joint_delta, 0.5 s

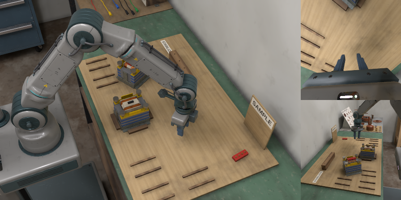R joints 13 32 -12 101 12 47 20, 545 -191 104, 4 2 -100, 78 63 4, 36. Torso joints 456. Base. Camera 143 -849 1138, 25 61 -76, 92 -39 -1

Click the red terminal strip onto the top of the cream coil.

R633711612130432628093500 B500500500
